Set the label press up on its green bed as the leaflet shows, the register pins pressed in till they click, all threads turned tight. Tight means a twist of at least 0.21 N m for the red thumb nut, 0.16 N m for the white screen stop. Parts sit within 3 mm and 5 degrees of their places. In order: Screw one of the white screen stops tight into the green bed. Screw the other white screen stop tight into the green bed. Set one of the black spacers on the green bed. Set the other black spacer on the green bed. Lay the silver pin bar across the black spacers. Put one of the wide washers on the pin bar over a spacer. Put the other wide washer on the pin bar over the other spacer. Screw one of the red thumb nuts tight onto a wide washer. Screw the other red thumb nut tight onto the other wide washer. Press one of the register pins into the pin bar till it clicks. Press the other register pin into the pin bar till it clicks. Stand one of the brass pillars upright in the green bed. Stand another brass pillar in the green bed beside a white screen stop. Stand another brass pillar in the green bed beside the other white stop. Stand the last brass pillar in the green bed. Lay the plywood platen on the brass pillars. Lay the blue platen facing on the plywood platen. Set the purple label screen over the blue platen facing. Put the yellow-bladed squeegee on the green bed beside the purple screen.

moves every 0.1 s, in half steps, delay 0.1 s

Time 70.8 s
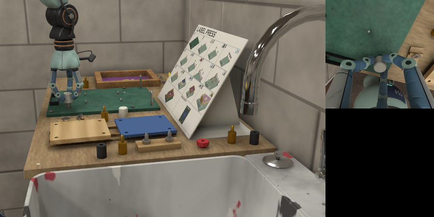C518 R422586547500600500501500400028t500478647i521503645m488519646e391450513

R513458495500488500500t500494500i505509501m489497500
R539460491500470500500i501506501m494495500
R570480482500448500500
R597504474500426500500
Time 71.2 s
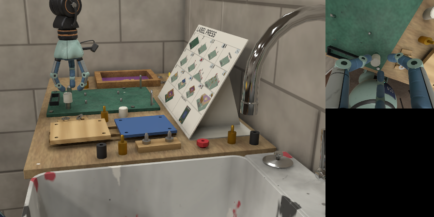C518 R430577545500600501522500403043t500471647i526514646m475516646e388448508

R613520471498412501500
R617526472497410499500
R613528471499412498500
R599528474499422498500
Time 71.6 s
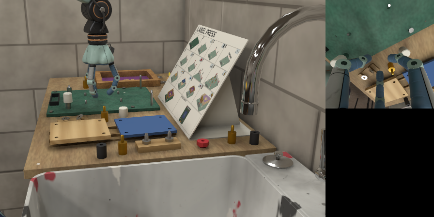C518 R452581540499600500572501431042t500471647i526514646m475515646e400453511

R579526478499436498500
R554524485499456498500
R529518492499474498500
R512508498
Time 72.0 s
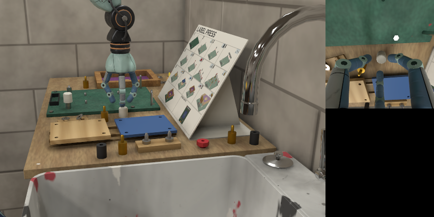C518 R467587535499600500594501466042t500471647i526514646m475515646e412461511

hold
hold
hold
R498514501
R496528501503500501500
